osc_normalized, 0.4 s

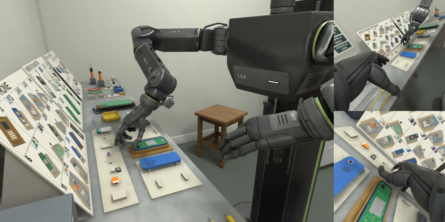R 480 -147 35, 0 0 -100, 98 -17 0, 23, tips 54 55 84, 16 103 95, 3 78 107, -12 54 96, -19 38 74. L 389 200 136, -9 -41 -91, -76 62 -21, 81, tips 13 10 103, 18 -89 104, 3 -90 105, -11 -90 102, -24 -88 86. Base. Camera 704 434 353, -47 -81 -34, -86 51 -3

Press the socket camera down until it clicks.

[0.000, 0.000, 0.000, 0.000, 0.000, 0.000, 0.53, -0.042, 0.057, -0.045, -0.001, -0.057, 0.050, -0.001, 0.011, -0.005, -0.001, 0.126, -0.044, -0.043, 0.194, -0.044, 0.000, 0.000, 0.000, 0.000, 0.000, 0.000, -1.00, 0.000, 0.000, 0.000, 0.000, 0.000, 0.000, 0.000, 0.000, 0.000, 0.000, 0.000, 0.000, 0.000, 0.000, 0.000, 0.000, 0.000, 0.000]
